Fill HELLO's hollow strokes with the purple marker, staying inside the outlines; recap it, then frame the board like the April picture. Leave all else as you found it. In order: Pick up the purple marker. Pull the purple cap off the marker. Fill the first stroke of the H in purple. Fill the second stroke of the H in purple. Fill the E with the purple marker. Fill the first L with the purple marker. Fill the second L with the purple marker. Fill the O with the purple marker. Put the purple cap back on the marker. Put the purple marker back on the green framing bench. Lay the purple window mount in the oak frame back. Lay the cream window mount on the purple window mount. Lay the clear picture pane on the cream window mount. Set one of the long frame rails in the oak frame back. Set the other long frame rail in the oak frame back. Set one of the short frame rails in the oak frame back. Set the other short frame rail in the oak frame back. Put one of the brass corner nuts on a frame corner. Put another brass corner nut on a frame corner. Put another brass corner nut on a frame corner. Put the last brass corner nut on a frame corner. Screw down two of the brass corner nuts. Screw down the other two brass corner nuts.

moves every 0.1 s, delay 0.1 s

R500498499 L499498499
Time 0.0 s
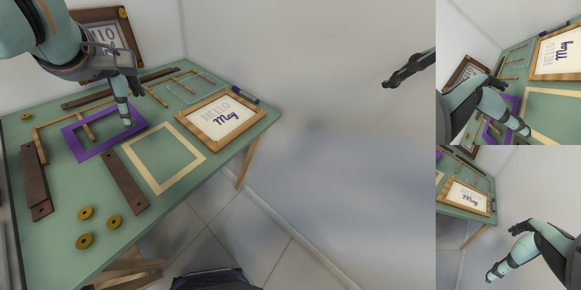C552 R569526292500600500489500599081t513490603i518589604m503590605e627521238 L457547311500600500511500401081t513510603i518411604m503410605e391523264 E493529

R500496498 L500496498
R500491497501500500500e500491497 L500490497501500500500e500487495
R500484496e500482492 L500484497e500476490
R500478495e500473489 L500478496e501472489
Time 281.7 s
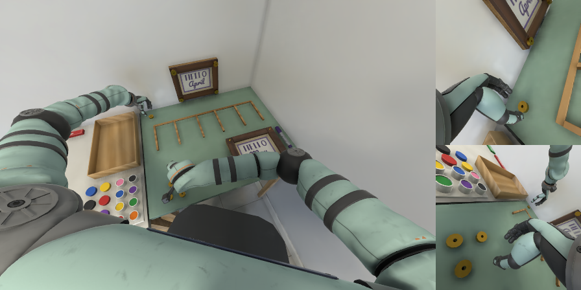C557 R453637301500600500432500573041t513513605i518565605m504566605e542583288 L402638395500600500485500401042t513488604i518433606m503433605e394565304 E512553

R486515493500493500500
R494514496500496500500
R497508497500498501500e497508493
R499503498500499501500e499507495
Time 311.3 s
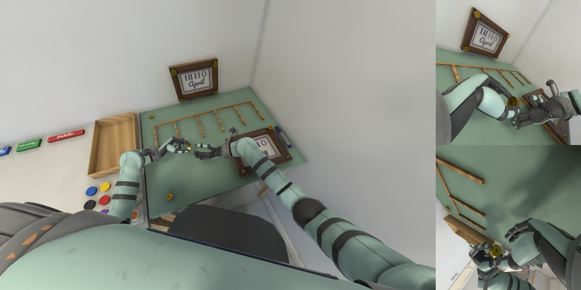C557 R474631329404475510474596494044t513511605i518568605m503568605e560611263 L464628330596526491493491401011t513477604i513445605m505462553e420621238 E512553

R487495501
R489496500e489499501
R491496500
R493496500
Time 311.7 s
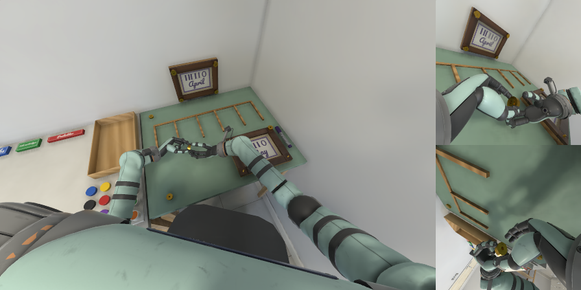C557 R469630330404475509474596493044t513511605i518568605m503568605e556610264 L464628330596526491493491401011t513477604i513445605m505462553e421621238 E512553

hold
hold
hold
Rt500506500i500494500m500495500
Rt500512500i500489500m500489500
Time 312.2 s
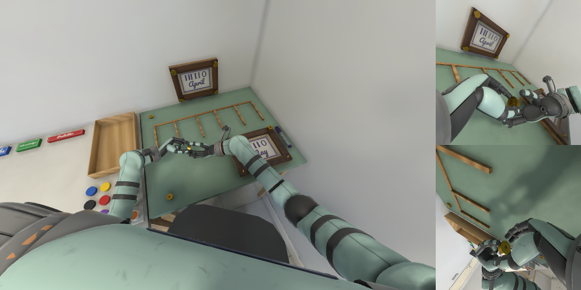C557 R467629330404475509474596493042t513512605i518566605m503567605e555610265 L464628330596526491493491401011t513477604i513445605m505462553e420621238 E512553

Rt500512500i500488500m500488500
Rt500505500i500494500m500494500
Rt500504499i500497500
Rt501508498i500495499m500499499
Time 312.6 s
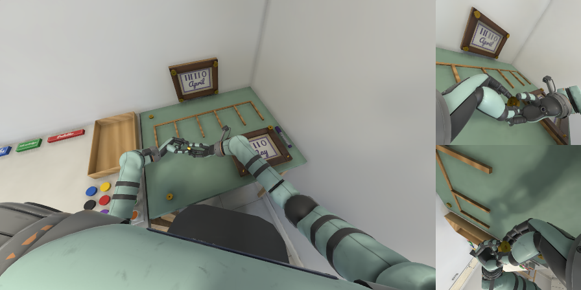C557 R467629330404475509474596494023t513522605i518557605m503557605e556610265 L464628330596526491493491401011t512477604i513445605m505462553e420621238 E512553

Rt501507498i500496499
Rt500505499
Ri500496499
Rt500506499i500495499m500498500
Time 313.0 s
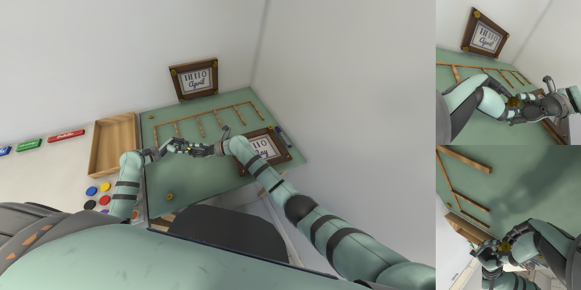C557 R467629330404475509474596494021t513523604i518556605m503556605e556610265 L464628330596526491493491401011t512477604i513445605m505462553e420621238 E512553

hold
Rt501507499
Rt501508498m500498499
Ri499494498m500497499
Rt501508498
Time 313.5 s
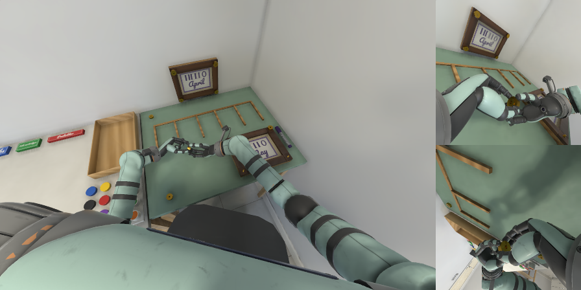C557 R467629330404475509474596494020t513524604i518555605m503556605e556610265 L464628330596526491493491401011t512477604i513445605m505462553e420621238 E512553

hold
Rt501509498
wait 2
Rt501510498 Lt500495499i501505499
Ri500494499 Lt499500500i500500501
Lt500501500i500499500
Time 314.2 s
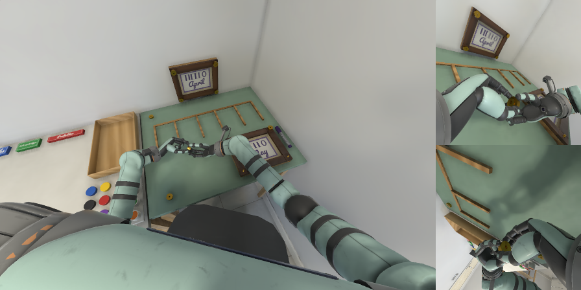C557 R467629330404475509474596494019t513524604i518555605m503555605e556610265 L464628330596526491493491401011t512477604i513445605m505462553e420621238 E512553

Rt501510497i500493498 Lt500502500i500499500
Ri499493498m500497499 Lt500502500i500498500
Lt500503500i500497500
Lt500507500i500493500m500501503
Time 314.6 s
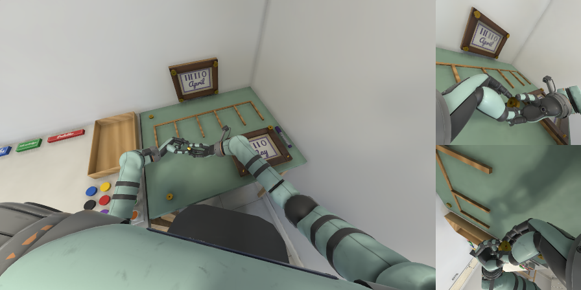C557 R467629330404475509474596494019t513524604i518555605m503556605e556610265 L464628330596526491493491401015t512479605i512442605m505462553e420621238 E512553

Lm500500505
Lm500500505
Lm500500505
Lm500501504
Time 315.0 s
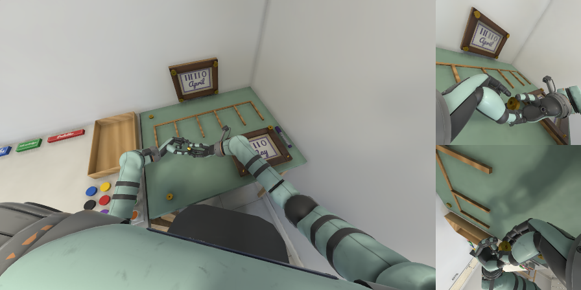C557 R467629330404475509474596494019t513524604i518555605m503556605e556610265 L464628330596526491493491401024t512486605i512436605m505463558e420621238 E512553

Lm500501504
hold
hold
L498498499
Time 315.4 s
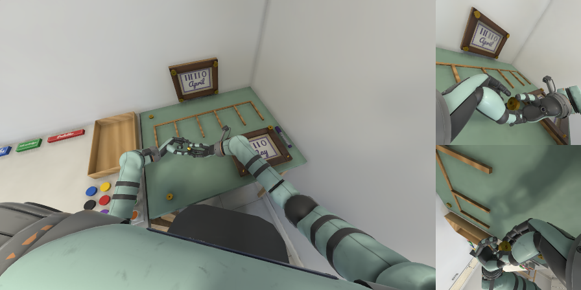C557 R467629330404475509474596494019t513524604i518555605m503556605e556610265 L464628330596526491493491401024t512486605i512436605m505464562e420621238 E512553

L494497500
L485494499501501501500
L474491498502502502500
R504498499502499496500 L473492495504504504500
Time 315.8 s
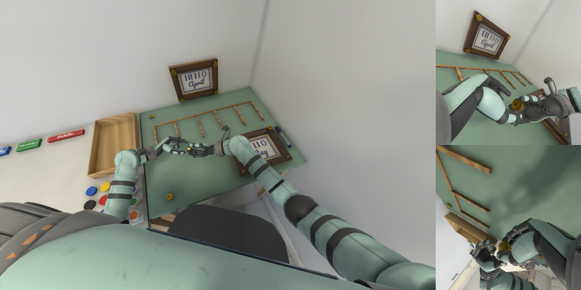C557 R467629330404475509474596494019t513524604i518555605m503556605e555610265 L457626330596528490492493401024t512486605i512436605m505464562e415619239 E512553

R512498500504497490500 L483496489506508508500
R518497501505495486500 L492499484508510511500
R519496501506494485500 L497501483509510512500
R519496501506494485500 L500501483509510512500e495497495
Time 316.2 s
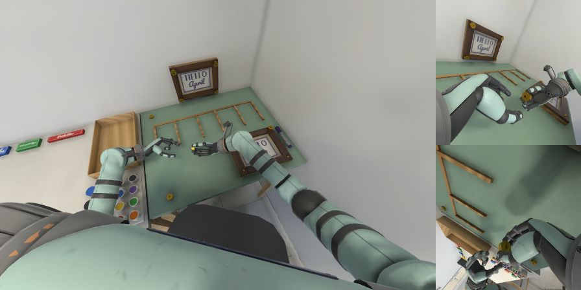C557 R473629331400493502493600500019t513524604i518555605m503556605e563607269 L452627325588543482479502402024t512486605i512436605m505464562e408616237 E512553

R518497501506495485500 L500501482509511511500
R518497501506495485500 L499501482509511511500
R517496501505494485500 L499501482509510511500
R517496501505494485500t500510497m501496499 L499501482509510511500
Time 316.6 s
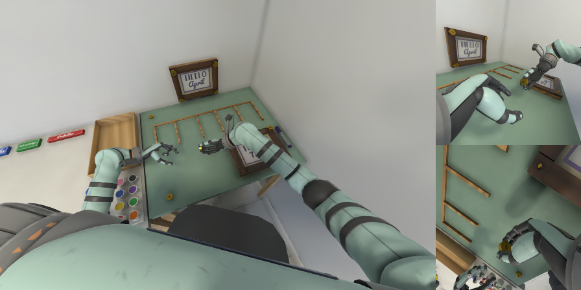C557 R481629332401516494516598508019t513524604i518555605m503556605e569601275 L451629317576560476463510408024t512486605i512436605m505464562e405615234 E512553

R518497500506494485500 L500501482509511512500
R517496500506494485500 L501501483509511512500
R517496500506494485500 L500502482509510511500e497497493
R517497501506494485500 L500501482509510511500e498498492
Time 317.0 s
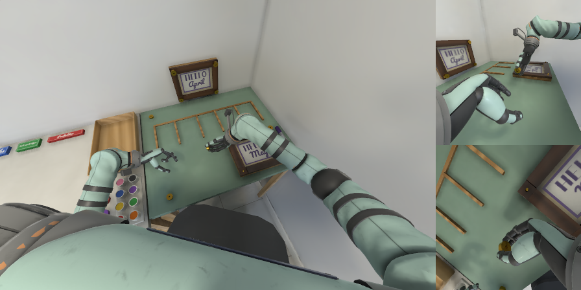C557 R489629332409539489537591519019t513524604i518555605m504556605e574594280 L450630309560576475447514416024t512486605i512436605m505464562e403613230 E512553

R516497501505494485500 L500501482508511512500e497497492
R517497500505495484500 L500501482508511512500
R517496500506495484500 L500502481509510511500
R517497500506494485500 L500502481509510511500
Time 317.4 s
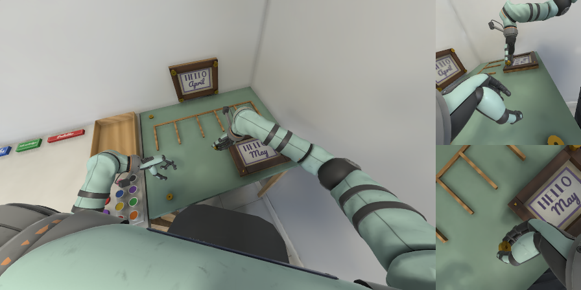C557 R498629333424563486557576532019t512524604i518555605m504556605e576588284 L449632301539589479430514429024t512486605i512436605m505464562e402611226 E512553

R517497500506494485500 L500502481509511511500
R516497500506494485500 L500502481509511512500
R516497500505495485500 L500502481509510512500
R516497500505495485500 L500502481508510511500e505497485
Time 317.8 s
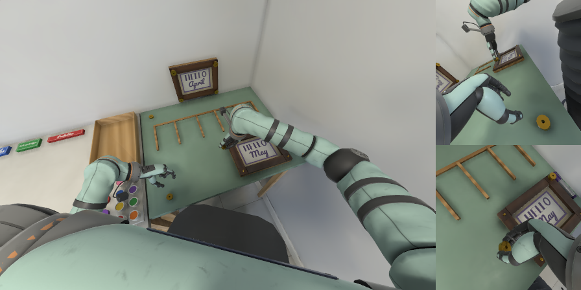C557 R504629333439578486568561542019t512524604i518555605m504556605e577582288 L448634294522597486419510442024t512486605i512436605m505464562e402609219 E512553

R516498500506494484500 L501502481508510511500
R515498500505495485500 L501502483508510511500
R513498500504496488500 L500502486507508509500e496492488
R511498499504496490500 L499502489506507508500e450465503
